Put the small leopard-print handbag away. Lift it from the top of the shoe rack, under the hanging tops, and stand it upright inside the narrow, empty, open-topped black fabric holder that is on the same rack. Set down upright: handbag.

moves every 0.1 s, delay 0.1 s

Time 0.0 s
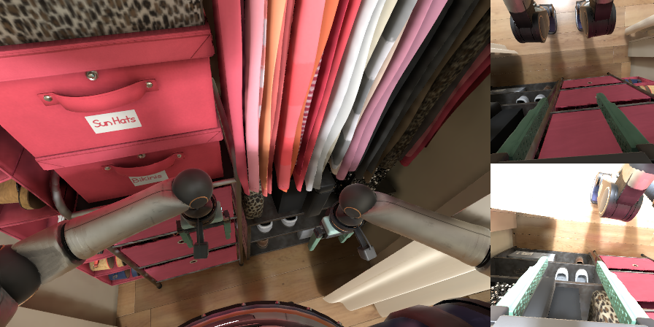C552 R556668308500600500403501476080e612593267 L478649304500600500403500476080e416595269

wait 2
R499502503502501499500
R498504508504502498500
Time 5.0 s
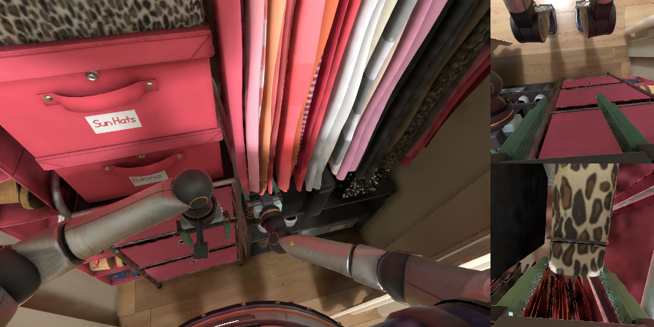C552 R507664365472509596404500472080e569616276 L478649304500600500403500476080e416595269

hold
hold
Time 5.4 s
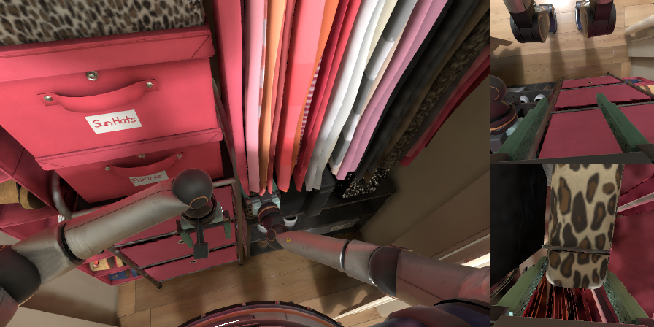C552 R506666368472509596404500472080e567615277 L478649304500600500403500476080e416595269

hold
hold
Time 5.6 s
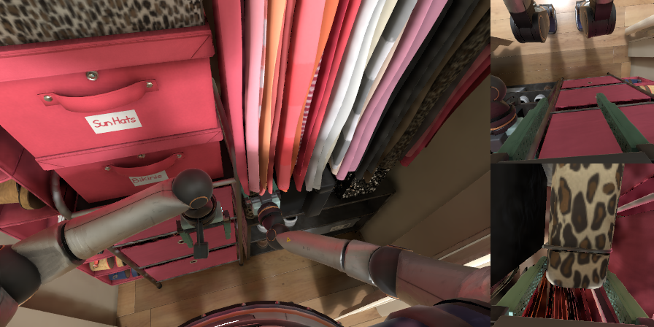C552 R506666368472510596404500472080e567615277 L478649304500600500403500476080e416595269

R500500500500500500460
R500500500500500500460
R500500500500500500460
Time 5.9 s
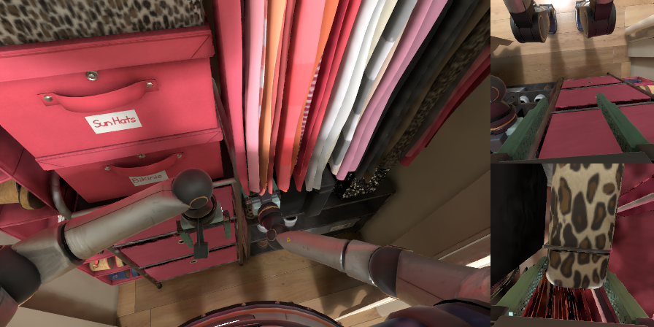C552 R506666368472510596404500472078e567615277 L478649304500600500403500476080e416595269

R500500500500500500460
R500499500500500500490
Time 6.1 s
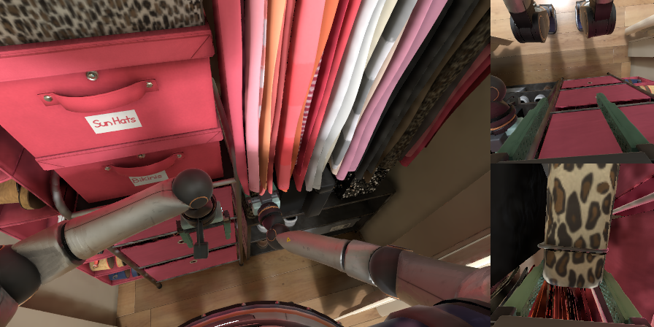C552 R506666368472510596404500472070e567615277 L478649304500600500403500476080e416595269

R500492500500500500490
R499482500500500500490
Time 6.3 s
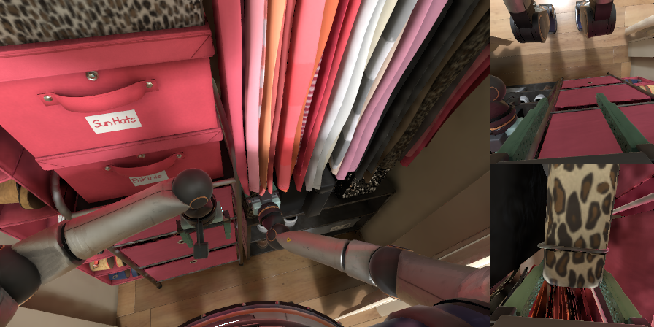C552 R506666368472510596404500472070e567615277 L478649304500600500403500476080e416595269

R500468501
R502457501
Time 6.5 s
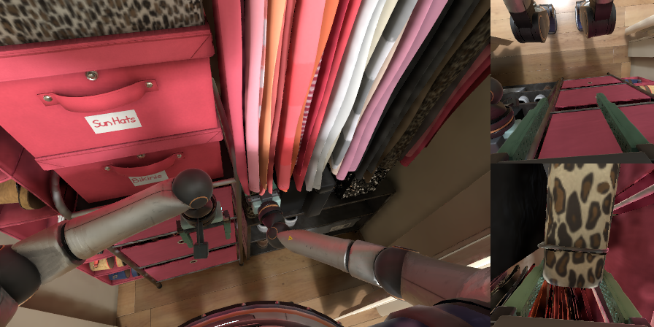C552 R506663367472511595404500472070e570615276 L478649304500600500403500476080e416595269

R505449503e525493501
R506448504503501501500e523491503
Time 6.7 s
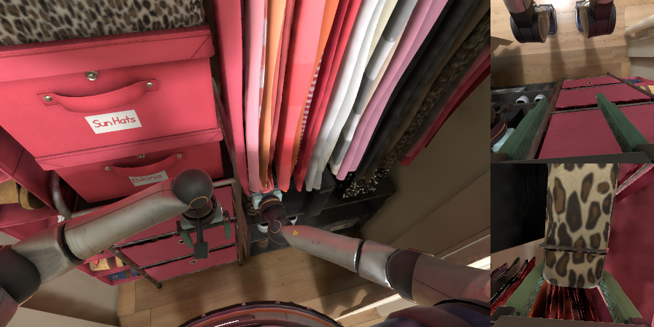C552 R507654368473512595404500472070e576614275 L478649304501600500403500476080e416595269

R506447505503502501500e519490505
R506447505
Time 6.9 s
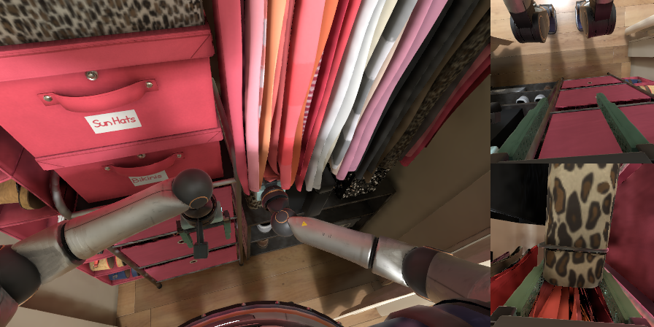C552 R508643369473512596404500473070e581612276 L478649304500600500403500476080e416595269

R506444506503501501500
R507447505
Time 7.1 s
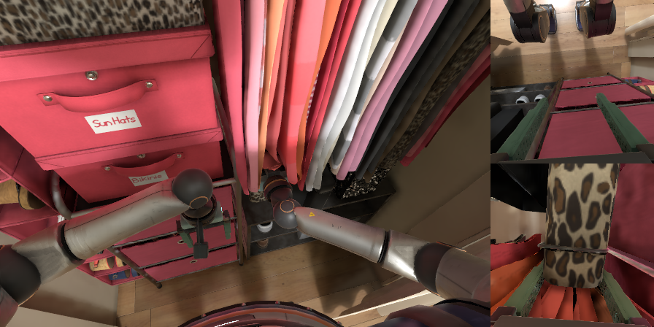C552 R510632369475511596403500474070e585609277 L478649304500600500403500476080e416594269

R507446506503501501500e513486512
R508447506e512484514
